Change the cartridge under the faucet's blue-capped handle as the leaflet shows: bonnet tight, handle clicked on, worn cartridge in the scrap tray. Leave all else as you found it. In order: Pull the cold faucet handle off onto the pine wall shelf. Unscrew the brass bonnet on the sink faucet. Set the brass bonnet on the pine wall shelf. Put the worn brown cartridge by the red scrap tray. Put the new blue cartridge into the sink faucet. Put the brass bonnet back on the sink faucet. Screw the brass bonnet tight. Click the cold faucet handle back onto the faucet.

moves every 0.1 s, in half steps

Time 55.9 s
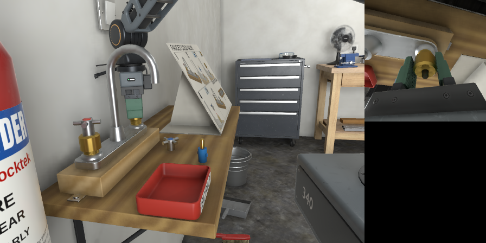C515 R465538413500600500476500597037e519454358

R502502499502402499510
R502502499502430499500
R502502499502464499500
R502502499500506500500
R498498501501540502500
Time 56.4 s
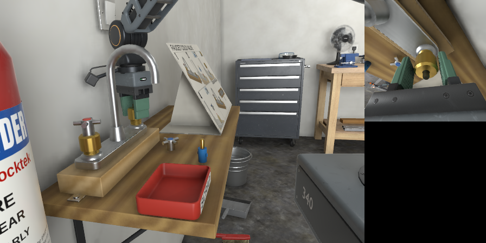C515 R465539413500600500434501575047e519454358

R498498501501570502500
R500500500500590500500
R500500500500600500500
R500500500500602500500
R500500500500602500500
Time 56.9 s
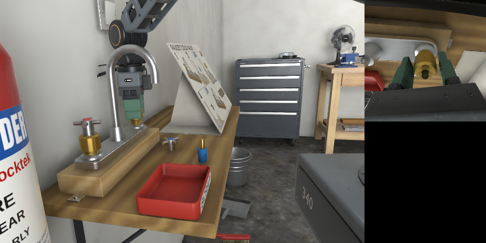C515 R465538413500600500508500600047e519454358

R500500500500602500500
R500500500500602503500
R500500500500596503481
R502498499500570500500
R500500500500538500500
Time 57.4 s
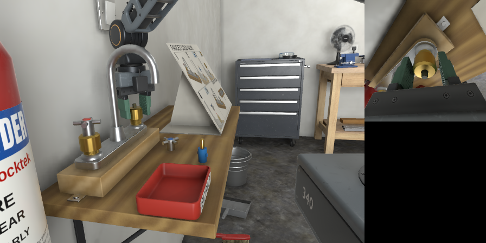C515 R465538413500600500580500560047e519454358

R499500498500516500500
R500500500
hold
hold
hold
hold
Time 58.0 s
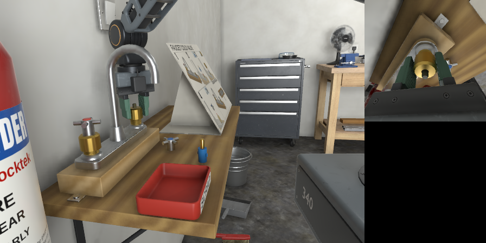C515 R465538413500600500584500554037e519454358

R500500500500462500500
R500500500500424500500
R500500500500408500500
R500500500502408499500
R500500500502408499500
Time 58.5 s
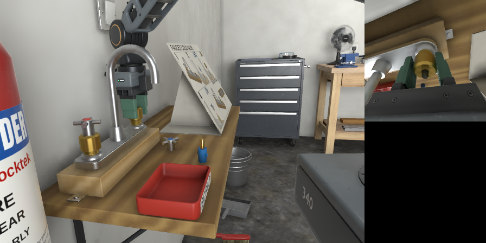C515 R465538413499600500530500595037e519454358

R500500500502408499500
R500500500502408499500
R500500500502408499500
R500500500502408499500
R499500498502414499510
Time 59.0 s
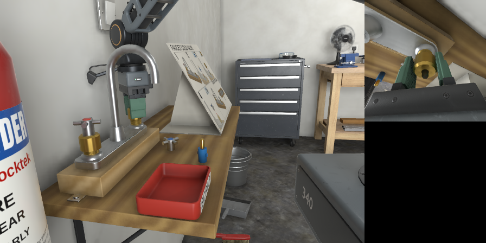C515 R465538414500600499448500586037e519454358

R499500498502436499500
R500500497502468499500
R500500497502508499500
R500500497502542499500
R500498500501574502500
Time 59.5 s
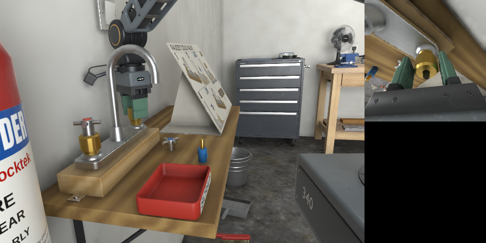C515 R465538413500600500448500585047e519454358

R500500503501598502500
R501500502500608500500
R500500500500610500500
R500500500498610501500
R500500500500610503500
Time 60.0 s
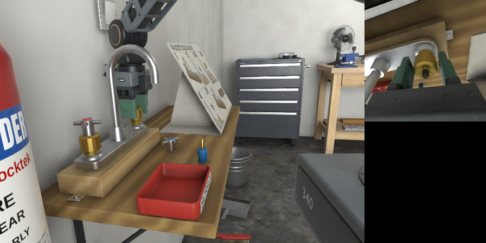C515 R465538413500600500543500590047e519454358

R500500500500610500500
R499500498500604500481
R500500500500574500500
R500500500500536500500
R500498500500494500500
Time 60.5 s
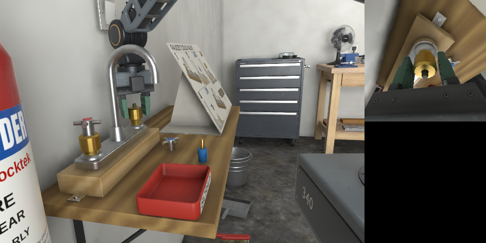C515 R465538413500600500588500547040e519454358

R500500500500458500500
R500500500500424500500
R500500500500402500500
R500500500500392500500
R500500500500390500500
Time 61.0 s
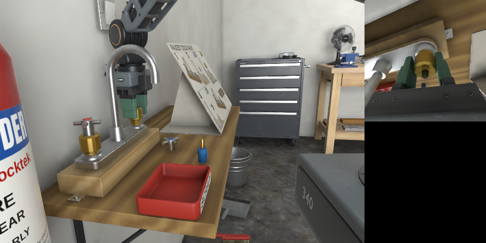C515 R465538413500600500529500596036e519454358

R500500500502390499500
R500500500502390499500
R500500500502390499500
R500500500502396499511
R502500499502426499500
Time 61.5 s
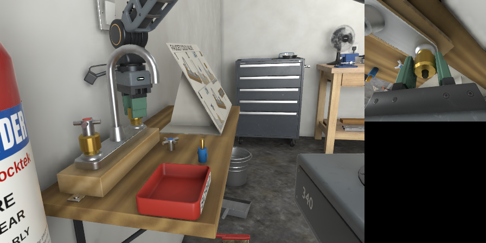C515 R465538414499600499438500579036e519454358

R502500499502464499500
R502500499502506499500
R499500498502542499500
R498500501500576500500
R500500500501598502500
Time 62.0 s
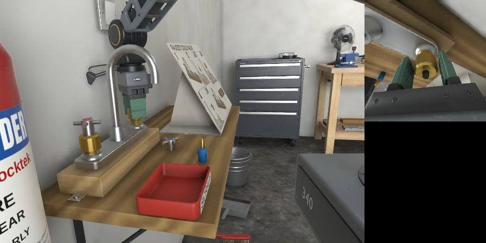C515 R465538413500600500465500594047e519454358

R500500500501608502500
R500498500500608500500
R500500500498610501500
R500500500498610501500
R500500500500610500500
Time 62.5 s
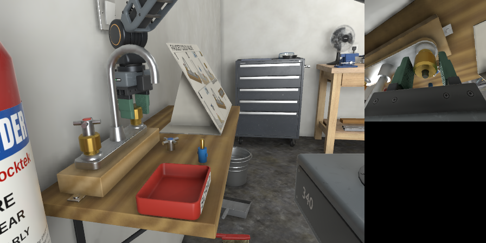C515 R465538413500600500560500580047e519454358

R500500500500604500481
R500500500500574500500
R500500500500536500500
R500500500500492500500
R500500500500458500500
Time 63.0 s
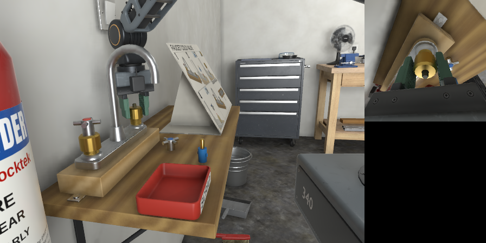C515 R465538413500600500584500554037e519454358

R500498500500426500500
R500500500500402500500
R500500500500392500500
R500500500500390500500
R500500500500390500500
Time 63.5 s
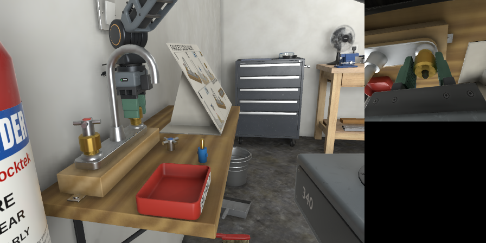C515 R465538413500600500509500600037e519454358

R500500500502390499500
R500500500502390499500
R500500500502396499500
R500500500500426500500
R500498500500460500500
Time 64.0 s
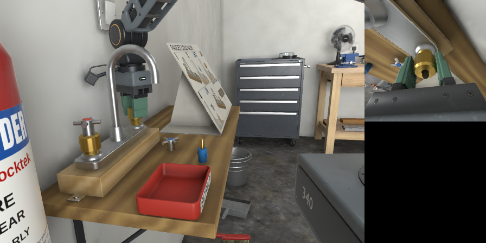C515 R465538413500600500432500573037e519454358

R502494499499484498500
R500488500
R499490498500500500500
hold
R500500500
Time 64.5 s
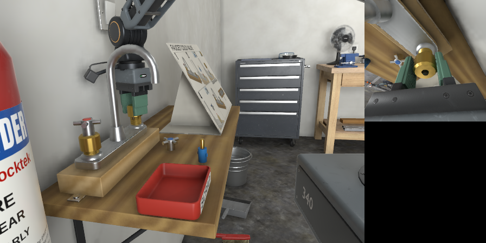C515 R465537413500600500429500571037e519453357

hold
R500498500
R500484500
R500470500
R502456499
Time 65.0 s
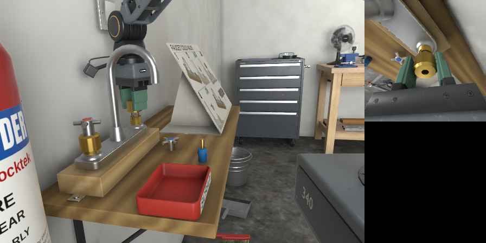C515 R465533413500600500429500571037e520452357

R504454499500502500500
R523466500500506500500
R545488503500512500500
R569510504500518500500
R584528503500520500500
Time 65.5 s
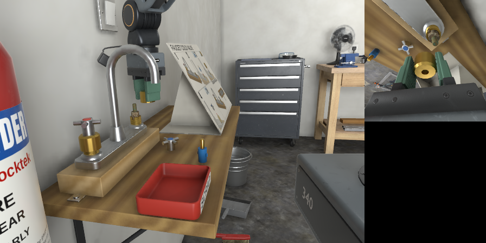C515 R476529414500600500437500578037e525445355

R590542501499522498500
R587552498499522498500
R580562495500522500500
R573568493500524500500
R558572490500524500500
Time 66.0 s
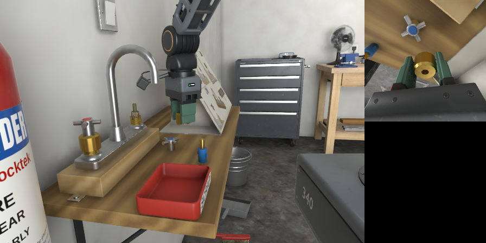C515 R497545413500600500455500589037e533442357

R541570488500520500500
R523556490502514499500
R511540494
R503528498
R500520500500500500515
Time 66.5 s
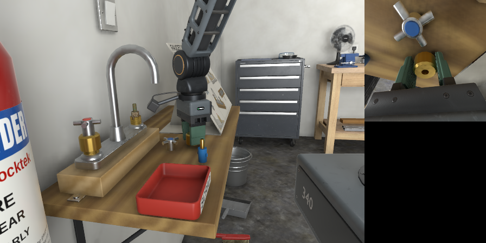C515 R502557411500600500462500593037e533446361

R498510501
hold
hold
hold
hold
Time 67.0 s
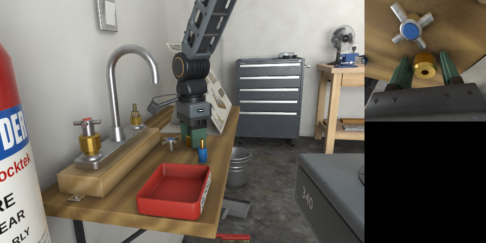C515 R502558411500600500462500593052e533447362

hold
hold
R500486500
R500472500500500500486
R497460500
R492456499500502500500
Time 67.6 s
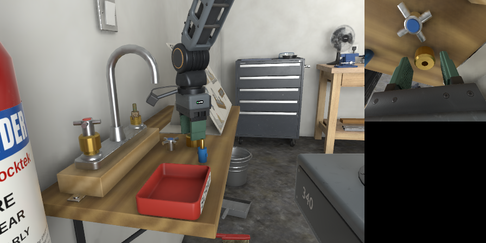C515 R501552411500600501463499593052e534444360

R470452503500504500500
R447450506500506500500
R428450508498508501500
R418448509498510501500
R415448508500510500500
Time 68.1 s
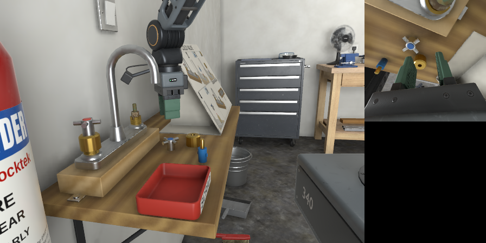C515 R485538413500600500469500595038e530443356

R412450505500510500500
R417456502500508500500
R424464501500508500500
R444484500
R466506499
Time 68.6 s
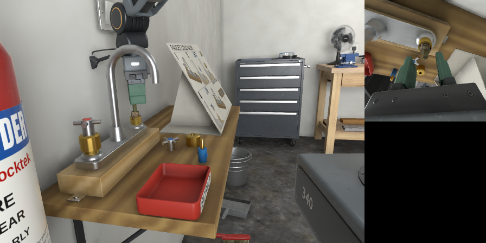C515 R466530413500600500475500597038e521449356

R484524500
R494534499
R500534500
R502530499
R502516499
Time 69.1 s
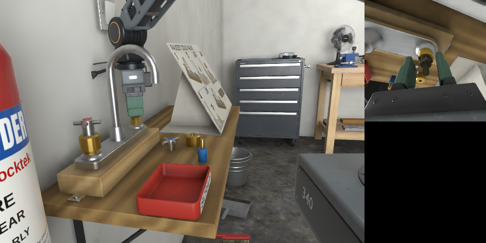C515 R465537413500600500475500597038e519453357

R500506500500502500500
hold
R501500502500500500462
hold
R500500500
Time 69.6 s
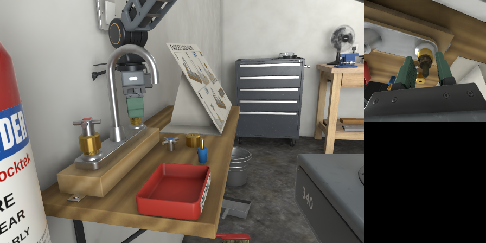C515 R465538413500600500476500597038e519454358

hold
hold
hold
hold
hold
R500498500
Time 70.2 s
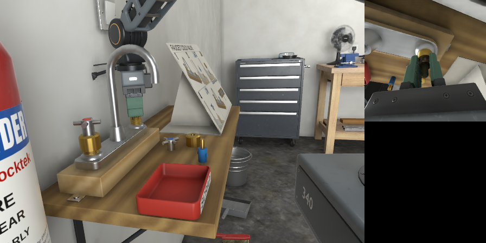C515 R465538413500600500476500597018e519454358

R500484500
R500470500
R500464500
R500464500
R500466500
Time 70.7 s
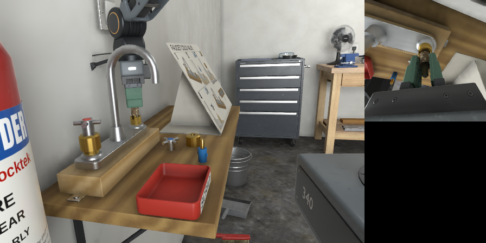C515 R465531413500600500476500597018e520451356

R500466500
R500478500
hold
hold
R515502496500498500500
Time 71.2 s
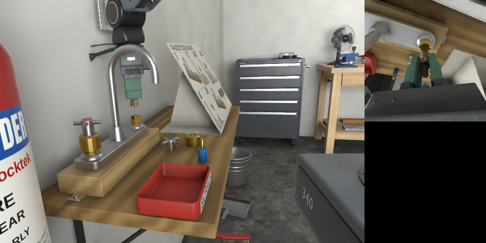C515 R465526413500600500476500597018e521450356

R534504488500496500500
R558504480500494500500
R576506471500494500500
R587510459500492500500
R591512451500492500500
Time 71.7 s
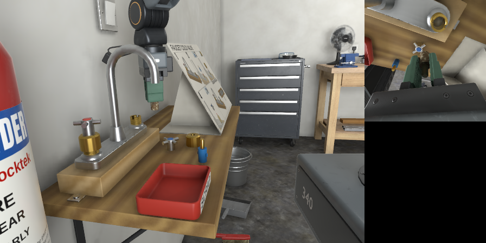C515 R481528407500600501471499596018e530438350

R587514442499494498500
R582516436499496498500
R567520424
R553522415
R528526407
